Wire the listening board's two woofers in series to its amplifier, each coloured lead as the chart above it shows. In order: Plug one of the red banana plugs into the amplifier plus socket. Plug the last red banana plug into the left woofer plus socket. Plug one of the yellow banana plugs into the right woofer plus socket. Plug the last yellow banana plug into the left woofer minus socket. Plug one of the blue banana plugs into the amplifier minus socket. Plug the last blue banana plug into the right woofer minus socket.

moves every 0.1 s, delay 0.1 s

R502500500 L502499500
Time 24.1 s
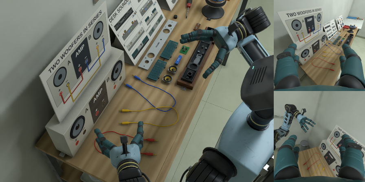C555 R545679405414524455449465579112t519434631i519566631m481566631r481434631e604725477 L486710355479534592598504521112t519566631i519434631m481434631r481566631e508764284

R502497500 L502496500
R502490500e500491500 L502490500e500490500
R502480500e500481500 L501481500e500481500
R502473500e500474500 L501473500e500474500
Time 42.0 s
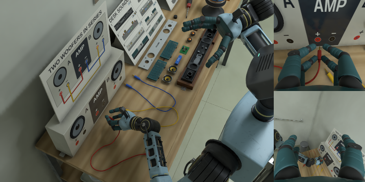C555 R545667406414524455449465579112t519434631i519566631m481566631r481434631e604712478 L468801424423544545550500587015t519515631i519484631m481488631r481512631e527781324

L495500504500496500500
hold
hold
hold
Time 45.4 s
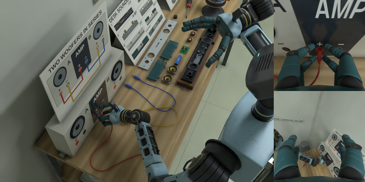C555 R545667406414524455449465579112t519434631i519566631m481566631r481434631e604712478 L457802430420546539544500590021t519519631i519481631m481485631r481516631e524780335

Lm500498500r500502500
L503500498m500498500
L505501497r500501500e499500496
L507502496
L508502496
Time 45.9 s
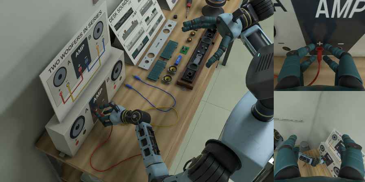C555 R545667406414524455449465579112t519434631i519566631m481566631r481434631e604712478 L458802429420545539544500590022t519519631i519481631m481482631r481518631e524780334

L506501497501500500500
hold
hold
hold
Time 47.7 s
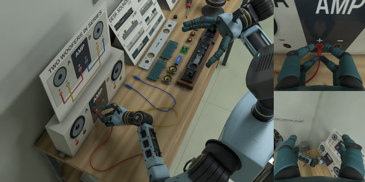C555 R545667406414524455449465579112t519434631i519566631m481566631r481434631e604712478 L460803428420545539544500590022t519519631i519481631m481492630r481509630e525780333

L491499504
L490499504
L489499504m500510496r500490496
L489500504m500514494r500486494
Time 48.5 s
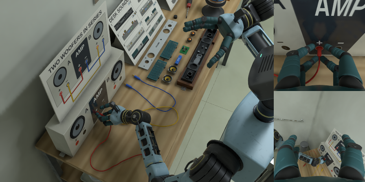C555 R546666405414524455449465579112t519434631i519566631m481566631r481434631e604712477 L458803429420546539544500590022t519519631i519481631m481491630r481508630e524779335

hold
hold
L495499501
L499499499
L501498498
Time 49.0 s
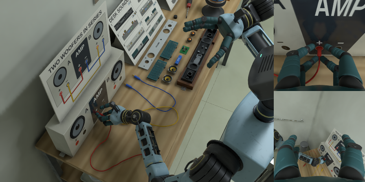C555 R545666405414524455449465579112t519434631i519566631m481566631r481434631e604712478 L458803429420546539544500590022t519519631i519481631m481491630r481508629e524779335

L504498497
hold
Lm500507497r500492497
Lm500512495r500487495
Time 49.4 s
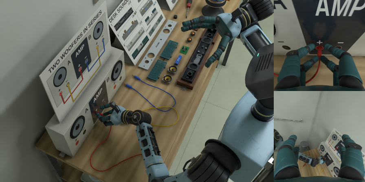C555 R544667406414524455449466579112t519434631i519566631m481566631r481434631e604712478 L458803429420545539544500590022t519519631i519481631m481492630r481509630e525780334

Lm500516492r500485493
L502499498m500517491r500483492
Lm500497499r500503499
Lm500486501r500513501
L502499499m500484501r500514501
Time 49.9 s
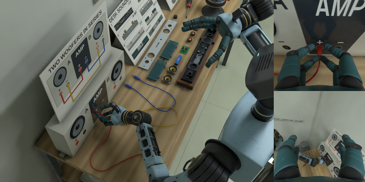C555 R545667406414524455449465579112t519434631i519566631m481566631r481434631e604712478 L458803429420545539544500590022t519519631i519481631m481492630r481509630e525780334

Lm500489501r500509501
Lm500498500r500502500
L499500500m500502500r500498500
L500498499m500503500
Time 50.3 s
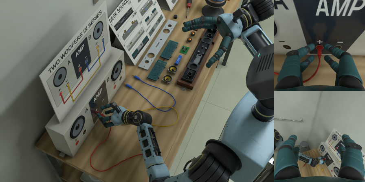C555 R545666406414524455449465579112t519434631i519566631m481566631r481434631e604712477 L459802429420545539544500590022t519519631i519481631m481478631r481521631e525780334

L506489496500501500500
L513479492500503500500e497500488
L519475487499508498500e493500477
L521477484498514497500
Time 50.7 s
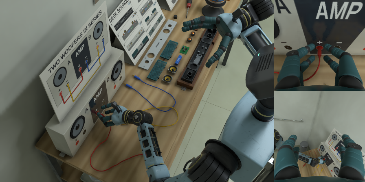C555 R545667406414524455449465579112t519434631i519566631m481566631r481434631e604712478 L460800428420545540545500589022t519519631i519481631m481481631r481519631e525780332

L520485483497519495500
L516491484496522495500
L514496486495523495500
L514498487495523495500
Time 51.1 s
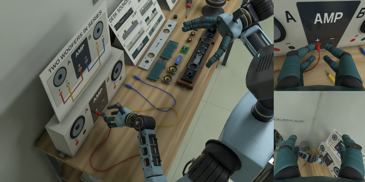C555 R545666406414524455449465579112t519434631i519566631m481566631r481434631e604712477 L467794423432550553561500579022t519519631i519481631m481481631r481519631e521779320

L514498487495523496500e475477466
L515498486495523496500e473473468
L514498486495523496500
L515498486495523496500
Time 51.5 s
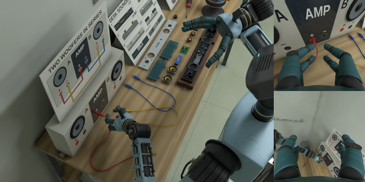C555 R545667406414524455449465579112t519434631i519566631m481566631r481434631e604712478 L472793420448556564578501563022t519519631i519481631m481481631r481519631e513772308

L515498487495523497500
L515499486495523497500
L515499486496524498500
L516499486496524498500
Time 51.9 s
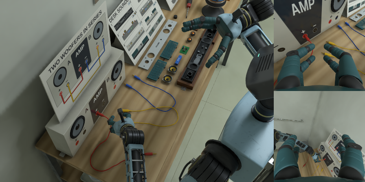C555 R545667406414524455449465579112t519434631i519566631m481566631r481434631e604712478 L477793415468562572592501540022t519519631i519481631m481481631r481519631e506762299

L516499485497524499500
L516498485498524499500
L515499485499524499500
L516499485500524499500
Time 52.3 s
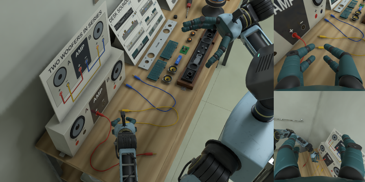C555 R545667406414524455449465579112t519434631i519566631m481566631r481434631e604712478 L484793410492565575600500510022t519519631i519481631m481481631r481519631e501752293

L516499485501524500500
L516500485502524500500
L515500485503523499500
L515500485503523498500
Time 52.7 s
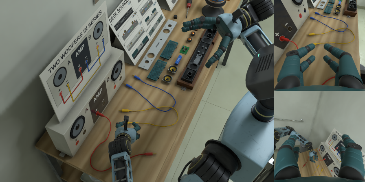C555 R545667406414524455449465579112t519434631i519566631m481566631r481434631e604712478 L490793405513565575598500482022t519519631i519481631m481481631r481519631e499745290

L515500485504523498500
L516500486505524498500
L515501486505523497500
L515501485505523496500
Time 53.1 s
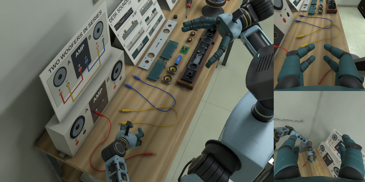C555 R545667405414524455449465579112t519434631i519566631m481566631r481434631e604712478 L496793400534562571590500456022t519519631i519481631m481481631r481519631e499745289

L514501485505523496500
L515501485506523496500
L515501486505523495500
L514502487505523495500
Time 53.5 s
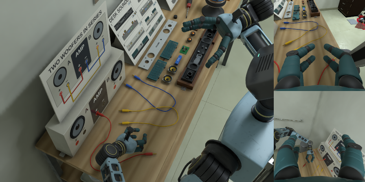C555 R545667405414524455449465579112t519434631i519566631m481566631r481434631e604712478 L501794395555555562575500434022t519519631i519481631m481481631r481519631e500749291

L513503488504523495500
L512505489503523495500
L510507490502523496500
L509509492501523497500
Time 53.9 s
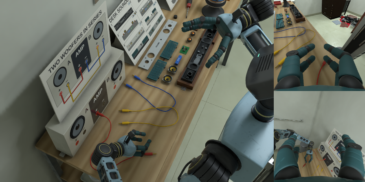C555 R545667405414524455449465579112t519434631i519566631m481566631r481434631e604712478 L506795390573548548554501416022t519519631i519481631m481481631r481519631e500753297

L507511494500523498500
L506513496500523498500
L503515498500523499500
L503516500500523500500
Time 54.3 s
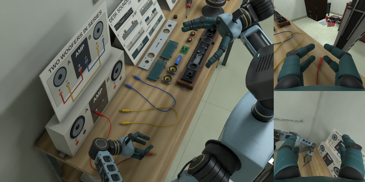C555 R545667405414524455449465579112t519434631i519566631m481566631r481434631e604712478 L508799387585545527530500405022t519519631i519481631m481481631r481519631e498758307

L502515501500520500500
L502512500499516501500
L501507500
hold
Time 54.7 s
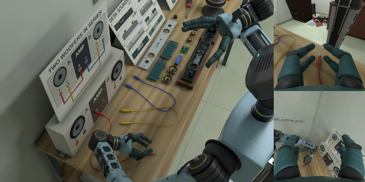C555 R545667406414524455449465579112t519434631i519566631m481566631r481434631e604712477 L509804387590543505506501400022t519519631i519481631m481481631r481519631e498760320

L501500500500501501500
hold
hold
hold
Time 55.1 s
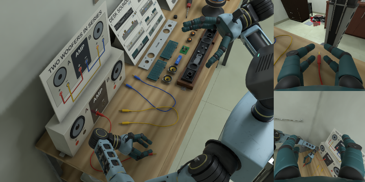C555 R545667405414524455449465579112t519434631i519566631m481566631r481434631e604712478 L509805387590544502502500400022t519519631i519481631m481481631r481519631e497760322

hold
L501503499t500497499i500505499m500504499r500496499
L502507499t500491497i500514495m500513496r500486495
L503510500t500496499i500506498m500505498r500494498
L503510500t500492497i500513495m500513495r500487495
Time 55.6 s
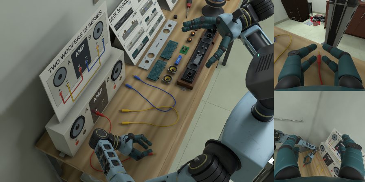C555 R545667406414524455449465579112t519434631i519566631m481566631r481434631e604712478 L509806387590544502502500400009t519513630i519489629m481488629r481512629e498761322

L502510500t500503501i500495502m500496502r500505502e500500504
L502511499t500504502r500506503
L502511500
L501512499
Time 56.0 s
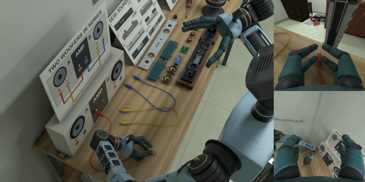C555 R545667406414524455449465579112t519434631i519566631m481566631r481434631e604712477 L510810387590544502502500400011t519515631i519487630m481487630r481513630e498761324

L501511500i500498501
L501510499
L501507500
hold
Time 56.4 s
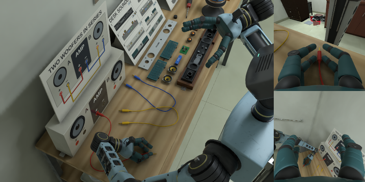C555 R545667406414524455449465579112t519434631i519566631m481566631r481434631e604712477 L510813387590544502502500400015t519516631i519485631m481485631r481515631e499762325

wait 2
Lm500499501
Lr500501500
L501502499
hold
L501503499m500498501
hold
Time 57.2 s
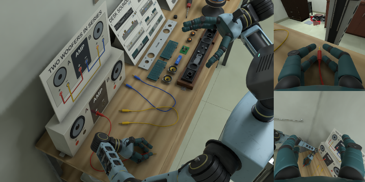C555 R545666406414524455449465579112t519434631i519566631m481566631r481434631e604712478 L510814387590544502502500400015t519516631i519484631m481486631r481516631e499762326

hold
Lm500497501
hold
Lm500508499r500492500
Lm500516494r500485495
hold
Lm500510496r499487495
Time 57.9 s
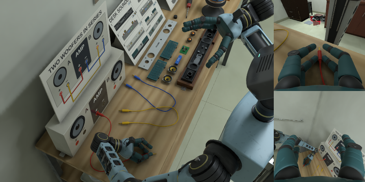C555 R545666405414524455449465579112t519434631i519566631m481566631r481434631e604712477 L510814387590544502502500400015t519516631i519484631m481490630r481514631e499762326

Lr499488496
Lr499489496
Lr499490496
Lr498490497
Lm500509497r498490497
Lm500508497r498491497
Lr498491497
Lr498492498
Lr498492498
Lr497493498
L501502500r497493498
L501499500r497494498
L501495500m500509497r497494499
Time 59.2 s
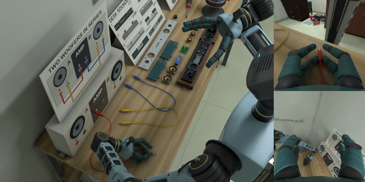C555 R545666406414524455449465579112t519434631i519566631m481566631r481434631e604712477 L510814387590544502502500400015t519516631i519484631m481491630r481515631e499762326

Lm500510496r496494498
Lm500510496r496493498
L502498498r496492498
Lm500510496r495492498
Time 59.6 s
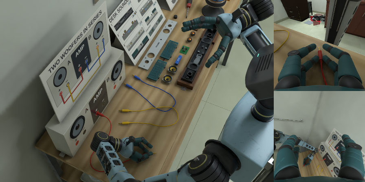C555 R545666406414524455449465579112t519434631i519566631m481566631r481434631e604712477 L510813387589545502502500400015t519516631i519484631m481492630r481516632e499762325

L501499499r495492498
Lr495491498
Lm500512494r500489498
Lm500515492r500482493
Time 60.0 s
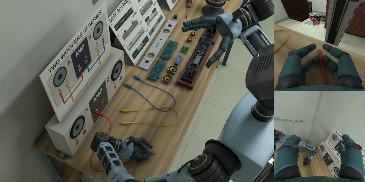C555 R545666406414524455449465579112t519434631i519566631m481566631r481434631e604712477 L510813387590545502502500400015t519516631i519484631m481493630r481517633e499762325

Lm500517491
hold
hold
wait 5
L501490500
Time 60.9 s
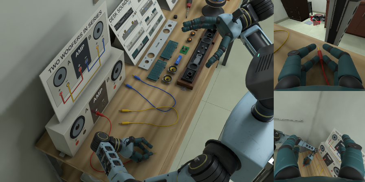C555 R545666406414524455449465579112t519434631i519566631m481566631r481434631e604712477 L510813387590545502502500400015t519516631i519484631m481493630r481516633e499762325

L500481500500498500500
L497476499500493499500
L494478499500488498500
L491486498500483498500
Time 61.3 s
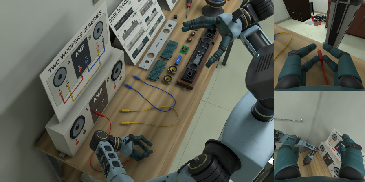C555 R545667406414524455449465579112t519434631i519566631m481566631r481434631e604712477 L509807387589544506506500400015t519516631i519484631m481493630r481516633e498761322

L489492498500479497500
L488497498501477497500
L487498498501476497500
L488499498501477497500
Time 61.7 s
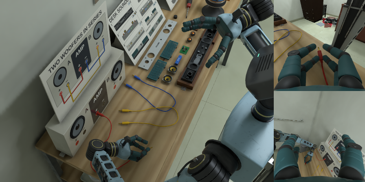C555 R545667406414524455449465579112t519434631i519566631m481566631r481434631e604712477 L505804387587542527530500405015t519516631i519484631m481493630r481516633e499760312

L488499498501477497500e506493470
L488499498502477498500
L488498498502476498500
L488498498502476498500
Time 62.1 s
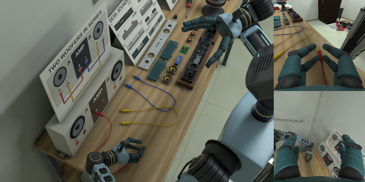C555 R545667406414524455449465579112t519434631i519566631m481566631r481434631e604712477 L500804387577539551555500417015t519516631i519484631m481493630r481516633e501758302

L489498498502476498500
L489498498502476498500
L489498498502477498500
L489498498502477498500
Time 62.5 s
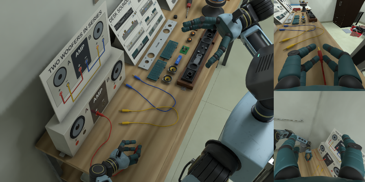C555 R545667405414524455449465579112t519434631i519566631m481566631r481434631e604712477 L495803387560536571576500436015t519516631i519484631m481493630r481516633e504755292

L489499498503477498500
L490499498503476499500
L490499499503476499500
L490498499502476499500e520500482
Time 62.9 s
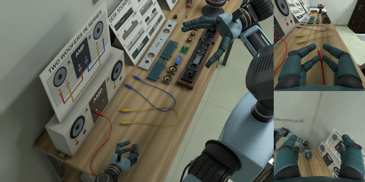C555 R544667405414524455449465579112t519434631i519566631m481566631r481434631e604712477 L491803387539533586591500459015t519516631i519484631m481493630r481516633e509752284

L489498499502477499500e525507484
L488498499502477500500e529511486
L488499499502476500500e527510488
L487498499502476500500
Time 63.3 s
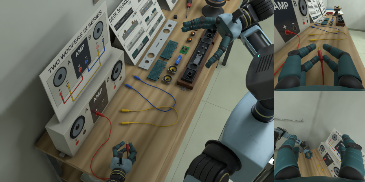C555 R545667405414524455449465579112t519434631i519566631m481566631r481434631e604712478 L486802387514531594599500485015t519516631i519484631m481493630r481516633e516753278

L487499499501476500500
L486498500501476500500
L485498500500476501500
L484498500500476501500
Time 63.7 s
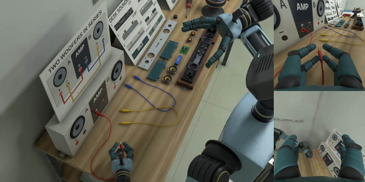C555 R545667405414524455449465579112t519434631i519566631m481566631r481434631e604712477 L480802386487530595599499514015t519516631i519484631m481493630r481516633e524755275

L483498500499476500500
L482498501499476499500
L481498501498477499500
L480498502497477499500e488502508
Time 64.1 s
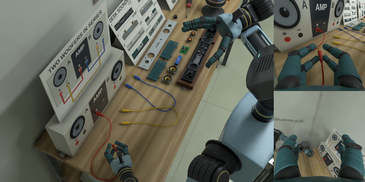C555 R545667405414524455449465579112t519434631i519566631m481566631r481434631e604712477 L473802386461531587591499541015t519516631i519484631m481493630r481516633e526756275

L478498502497477499500e486503511
L476498502496477498500e485506514
L475498501496477497500
L475498501495477496500
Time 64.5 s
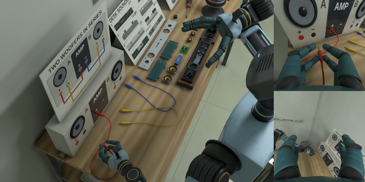C555 R545667405414524455449465579112t519434631i519566631m481566631r481434631e604712478 L464801387440535572577500564015t519516631i519484631m481493630r481516633e522757278

L474498501496477496500
L474498501496478496500
L474499502497479496500
L475500504497483496500e500522530
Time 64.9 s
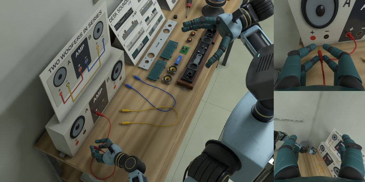C555 R545667406414524455449465579112t519434631i519566631m481566631r481434631e604712477 L454801386425541552557500582015t519516631i519484631m481493630r481516633e518762285

L477501506498487497500
L485501505
hold
hold
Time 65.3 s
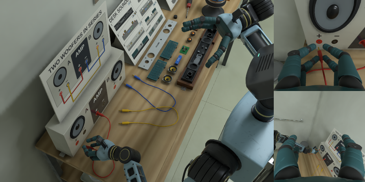C555 R545667406414524455449465579112t519434631i519566631m481566631r481434631e604712478 L447802388420545540544500590015t519516631i519484631m481493630r481516633e518768294

hold
hold
hold
hold
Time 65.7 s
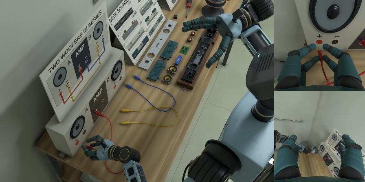C555 R545666405414524455449465579112t519434631i519566631m481566631r481434631e604712478 L447802388420545540544500590015t519516631i519484631m481493630r481516633e518769295

hold
hold
hold
hold
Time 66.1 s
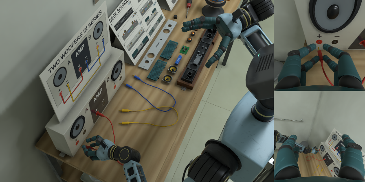C555 R545667406414524455449465579112t519434631i519566631m481566631r481434631e604712478 L447802388420545540544500590015t519516631i519484631m481493630r481516633e518769295

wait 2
L501500501
L502499502 B500502501
L503499505 B500503502
L504499507 B499505503
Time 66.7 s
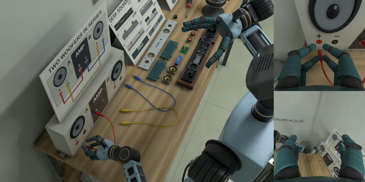C555 R544667405414524455449465579112t519434631i519566631m481566631r481434631e604712477 L447802388420545539544500590015t519516631i519484631m481493630r481516633e518769295

L505500509500501500500 B499506504
L506499511 B499507504
L508499513 B499508505
L509499516500502500500 B498509506
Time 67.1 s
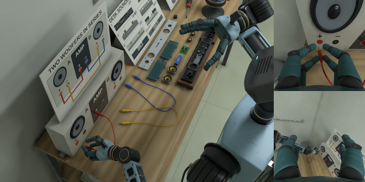C555 R542666402415524454448465578112t519434631i519566631m481566631r481434631e601712475 L446802387420545539544500590015t519516631i519484631m481493630r481516633e517770294

L510499517 B498510507
L510500519 B498511507
L511499521500502500500 B499513507
L511499523501502500500 B498514508
